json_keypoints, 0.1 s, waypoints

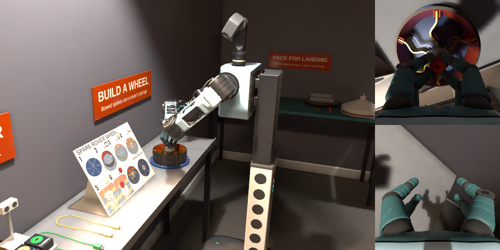R 465 -291 166, 66 -10 -74, 44 -75 49, 69, tips 19 -43 131, 19 43 131, -19 43 131, -19 -43 131. L 410 -7 101, 1 1 -100, -52 -86 -1, 12, tips 18 15 131, 19 -14 131, -19 -13 131, -19 11 132. Base. Camera -266 1591 762, 32 -90 -30, -94 -34 2
{"right": {"points": [386.0, -279.6, 255.6, 445.8, -257.5, 144.6, 485.0, -324.9, 188.2], "thumb": [18.6, -42.9, 131.4], "index": [18.6, 42.7, 131.3], "middle": [-18.6, 42.6, 131.3], "ring": [-18.6, -42.7, 131.2]}, "left": {"points": [408.5, -7.9, 220.9, 401.4, -20.6, 100.6, 418.0, 7.1, 101.1], "thumb": [18.2, 14.8, 130.8], "index": [18.6, -13.7, 131.3], "middle": [-18.6, -12.5, 130.8], "ring": [-18.6, 11.4, 131.9]}, "base": [0.0, 0.0, 0.000]}

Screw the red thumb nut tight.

{"right": {"points": [386.2, -279.7, 255.6, 445.8, -257.4, 144.5, 485.3, -324.5, 188.0], "thumb": [18.6, -42.6, 131.4], "index": [18.6, 42.1, 131.3], "middle": [-18.6, 42.4, 131.6], "ring": [-18.6, -42.5, 131.4]}, "left": {"points": [409.2, -7.8, 220.1, 400.2, -9.1, 100.0, 419.7, -4.5, 100.2], "thumb": [18.2, 4.9, 127.9], "index": [18.6, -0.6, 125.5], "middle": [-18.6, -1.2, 125.8], "ring": [-18.6, -2.0, 124.9]}, "base": [0.0, 0.2, 0.000]}
